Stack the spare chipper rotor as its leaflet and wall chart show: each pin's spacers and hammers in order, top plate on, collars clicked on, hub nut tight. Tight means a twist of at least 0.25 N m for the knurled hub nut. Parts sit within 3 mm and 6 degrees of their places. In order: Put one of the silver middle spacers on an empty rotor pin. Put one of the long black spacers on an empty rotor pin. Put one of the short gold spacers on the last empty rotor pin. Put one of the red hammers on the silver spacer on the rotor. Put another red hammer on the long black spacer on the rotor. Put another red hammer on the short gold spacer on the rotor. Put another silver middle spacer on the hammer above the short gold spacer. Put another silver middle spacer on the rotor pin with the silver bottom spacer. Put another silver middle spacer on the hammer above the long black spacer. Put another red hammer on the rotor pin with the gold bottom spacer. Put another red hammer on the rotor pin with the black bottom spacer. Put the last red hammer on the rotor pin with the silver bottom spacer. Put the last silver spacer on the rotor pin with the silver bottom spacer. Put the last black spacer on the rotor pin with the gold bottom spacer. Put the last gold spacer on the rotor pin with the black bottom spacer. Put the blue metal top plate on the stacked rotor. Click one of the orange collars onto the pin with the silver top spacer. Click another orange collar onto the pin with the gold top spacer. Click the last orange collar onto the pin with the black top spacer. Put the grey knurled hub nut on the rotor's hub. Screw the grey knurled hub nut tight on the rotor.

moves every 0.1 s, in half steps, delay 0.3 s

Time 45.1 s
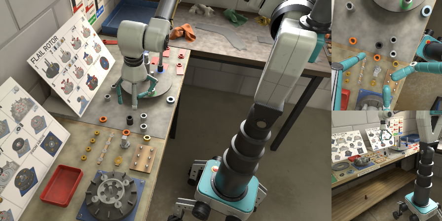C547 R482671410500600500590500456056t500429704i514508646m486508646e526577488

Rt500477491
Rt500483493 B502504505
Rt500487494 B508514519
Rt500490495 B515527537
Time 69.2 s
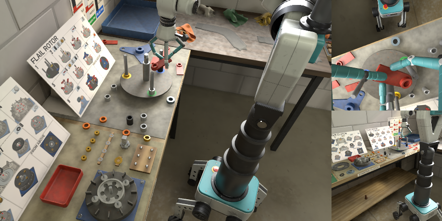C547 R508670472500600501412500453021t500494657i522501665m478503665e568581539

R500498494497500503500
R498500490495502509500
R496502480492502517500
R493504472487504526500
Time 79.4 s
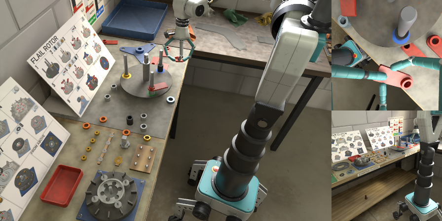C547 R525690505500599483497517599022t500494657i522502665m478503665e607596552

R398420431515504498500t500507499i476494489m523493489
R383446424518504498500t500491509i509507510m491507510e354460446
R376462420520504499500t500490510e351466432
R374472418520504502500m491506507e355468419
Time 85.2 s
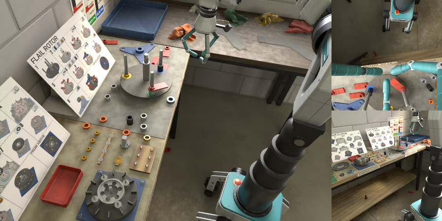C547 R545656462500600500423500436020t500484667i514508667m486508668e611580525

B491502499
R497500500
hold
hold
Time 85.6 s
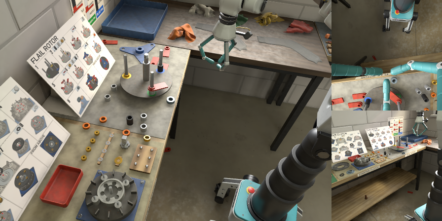C547 R559656453499600500423499436020t500484667i514508667m486508668e625580516

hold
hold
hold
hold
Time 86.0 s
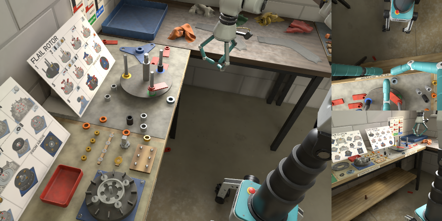C547 R559656453500600500423499436020t500484667i514508667m486508668e626580515

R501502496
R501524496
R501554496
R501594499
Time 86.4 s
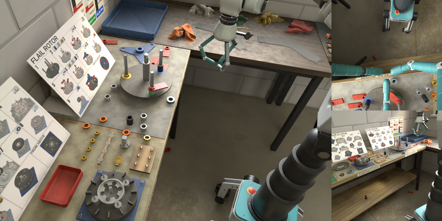C547 R559656453500600500423500436020t500484667i514508667m486508668e626580515

R501626499
R501650499e497578503
R503658497e491576498
R501660496
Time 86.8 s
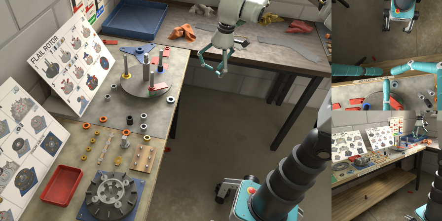C547 R559667453500600500423500436020t500484667i514508667m486508668e625584516

R503660497
R503660497
R503660497
R503660497e486582477
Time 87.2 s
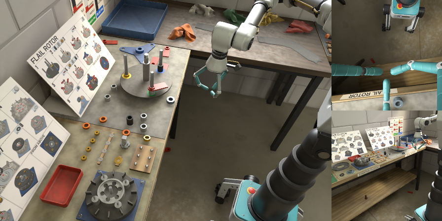C547 R559694453501600500423500436020t500484667i514508667m486508668e622597515

R501660499
R501660499
R503660497
R503660497e485586460
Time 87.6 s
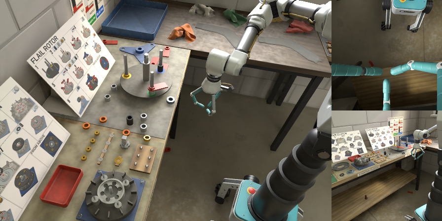C547 R559722453501600500423500436020t500484667i514508667m486508668e620612512

R500658497501498501500
R501656499
R501650499
R504624498
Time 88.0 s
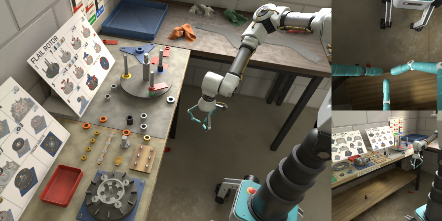C547 R559750453501600500423500436020t500484667i514508667m486508668e617627506

R501592499
R501552499
hold
hold
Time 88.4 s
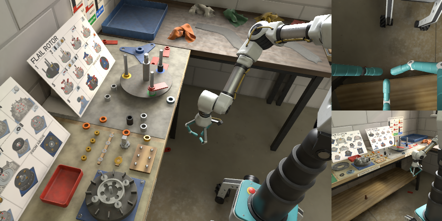C547 R559774453501600500424501435020t500484667i514508667m486508668e614641496

R499498499
hold
hold
R500500497
R501504499
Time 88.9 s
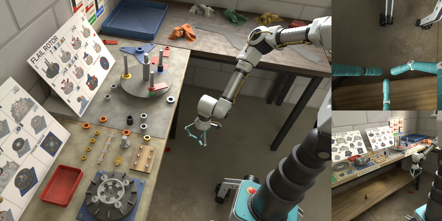C547 R559779453500600500424500436020t500484667i514508667m486508668e614646493

R501512499e510522501
R501522499e516538503
R503532497e520554505
R503538497e519560506
R501546499e517566505
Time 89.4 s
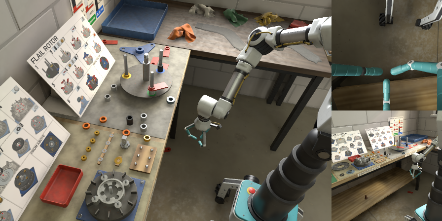C547 R559780453500600500424500436020t500484667i514508667m486508668e614647493

R503554500e516572503
R504562498e514576499
R501560499e511574499
R503558497500500500500e510572501
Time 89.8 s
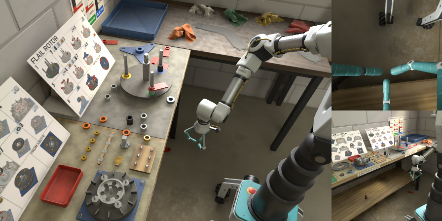C547 R559787452500600500424500436020t500484667i514508667m486508668e617657494

R501554499e509568505
R503552497e507566507
R501550499e507566507
R503552497500500500500e506566505
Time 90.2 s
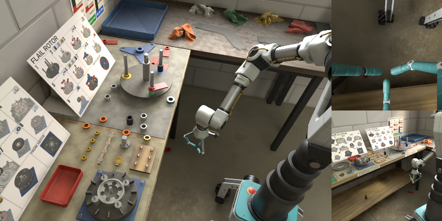C547 R559798452501600500424500436020t500484667i514508667m486508668e619669494

R501550499e505564507
R501552499e505564507
R501550499e505564507
R503550497e505564507
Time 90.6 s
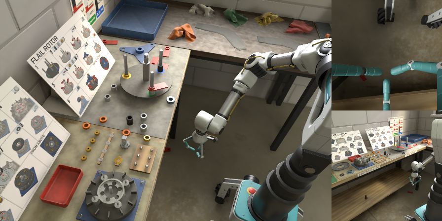C547 R560807452501600500424500436020t500484667i514508667m486508668e620681495

R503548497500500500500e503562508
R503548497e503562508
R501548499e503562508
R503548500e503562508
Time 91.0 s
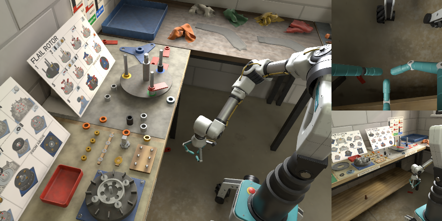C547 R560816452501600500424500436020t500484667i514508667m486508668e621692496

R503548500e503562508
R503548500e503564508
R501552499500500500500e502566507
R500552497e502566507
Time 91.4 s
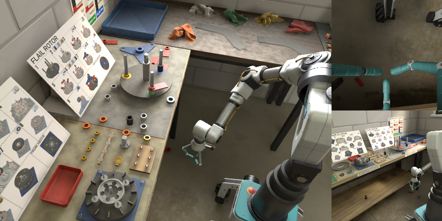C547 R560825452501600499424500436020t500484667i514508667m486508668e621702497

R501550499e502566507
R501550499e503566508
R501552499e505568507
R501550499e503566508
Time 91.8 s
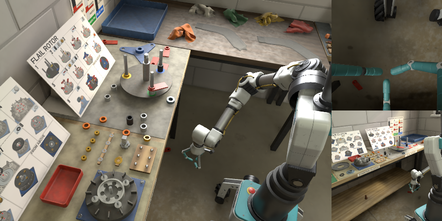C547 R561834452501600499423501436020t500484667i514508667m486508668e622713499

R500548500e502566507
R501548499e502566507
R501550499e503566505
R500548500e503566505
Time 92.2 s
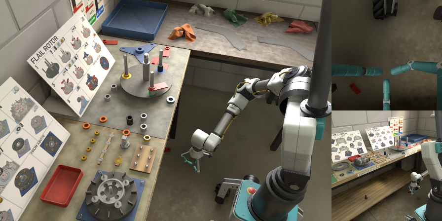C547 R561843452501600499423501436020t500484667i514508667m486508668e623725500

R500548500e503566505
R500548500e504566504
R500550500e504566501
R497546500e504564501
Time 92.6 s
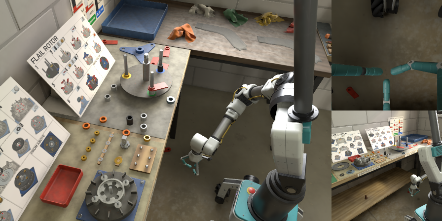C547 R561852452501600499424501436020t500484667i514508667m486508668e623736501

R497546500e504564501
R497544500e507564501
R497542500501500501500e508564500
R496536502e509562502
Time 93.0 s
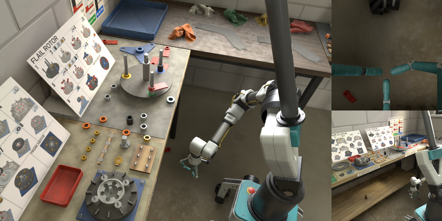C547 R561861452501600499424501436020t500484667i514508667m486508668e624747502

R496530502e509554502
R496520502501500501500e510542498
R496510502e511528494
R499502501501500501500e509514492
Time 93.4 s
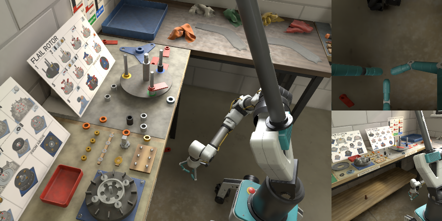C547 R560868452501600500423501436020t500484667i514508667m486508668e626758502

R499500499
hold
hold
hold
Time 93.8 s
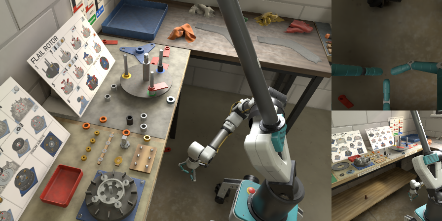C547 R559871453500600500423500436020t500484667i514508667m486508668e627763502

hold
Rt500498502i501501502m499501502
Rt500484516i512507516m488507516
Rt500457530i536521530m464521530
Rt500440527i555532527m445532527
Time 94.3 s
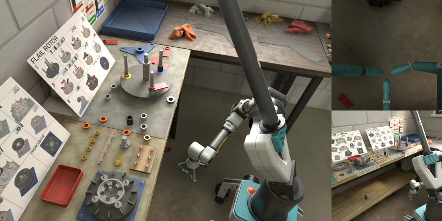C547 R559871453500600500424500436020t500484667i514508667m486508668e628764501

Rt500445512i546526513m454526513
Ri527515501m473516501
Rt500487498i512507498m488507498
Rt500496499i506504499
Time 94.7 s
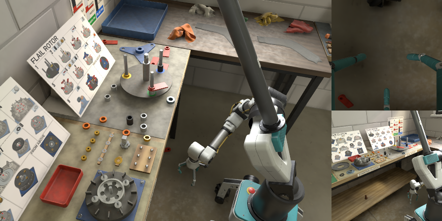C547 R559871452500600500424500436137t500425701i565537701m435537701e628764501

hold
R500500508
R497506530
R492514557
R489522584500502500500
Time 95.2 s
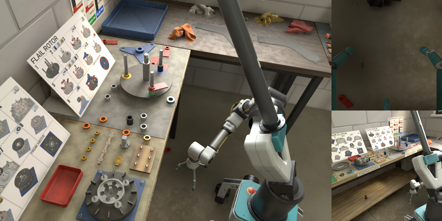C547 R559871452500600500424500436175t500403699i584548699m417548699e628764501

R488528604
R486530611500504500500
R485530616
R485530616
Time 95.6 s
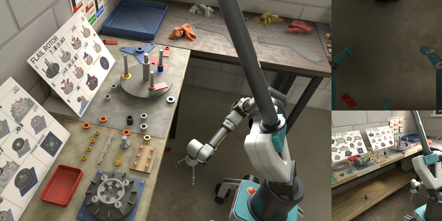C547 R558873460500600500423500436175t500403699i584548699m417548699e628762504

R488530615501502501500
R487530614e481482518
R485528616501502501500
R485528616500502500500
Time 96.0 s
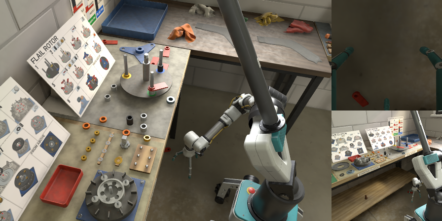C547 R555879480501600500422500437175t500403699i584548699m417548699e627758508

R486530611
R486536597500502500500
R485540577501502501500
R485542553501502501500
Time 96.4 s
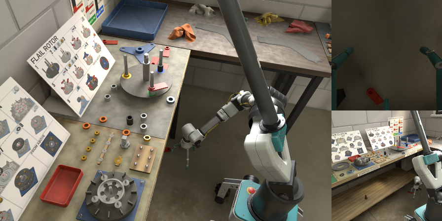C547 R553885500500600500422500438175t500403699i584548699m417548699e624755511

R486536533
R491524516
hold
hold
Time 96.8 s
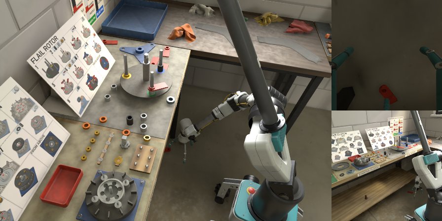C547 R550892514500600500421500439175t500403699i584548699m417548699e618756510

hold
R501496499
R501498499
R501510499
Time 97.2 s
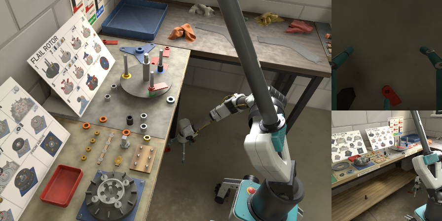C547 R549895517500600500421500439175t500403699i584548699m417548699e615758508

R500528500
R499538499
R499536499
R500528500
R501524499
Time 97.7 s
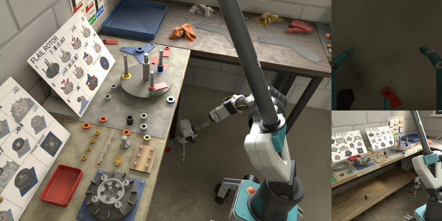C547 R549898517500600500421500439175t500403699i584548699m417548699e614759506

R501516499
hold
hold
hold
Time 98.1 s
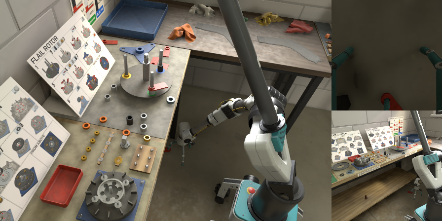C547 R549904517500600500421500439175t500403699i584548699m417548699e610762502

R519496493
R540496488
R558496483
R565496481
R565496478m501499501e549490517
